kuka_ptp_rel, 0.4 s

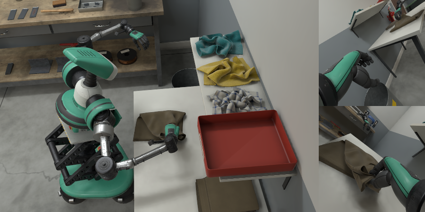R joints 125 118 -97 111 140 -74 -71, 401 -410 842, 19 31 -93, 48 80 37, 0, tips 14 36 125, 20 51 126, 4 51 126, -12 48 122, -27 49 110. L joints 109 67 -86 61 155 -79 -85, 622 356 854, 15 -47 -87, -26 83 -50, 57, tips 15 -11 124, 21 -83 125, 4 -83 125, -13 -84 122, -27 -85 109. Torso joints 84. Base. Camera -88 -1330 2241, 29 60 -74, 87 -49 -6

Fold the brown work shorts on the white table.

R: PTP_REL {A1 -0.58, A2 0.70, A3 -2.29, A4 -1.02, A5 0.14, A6 0.82, A7 -2.98}
L: GRIP(57.4)
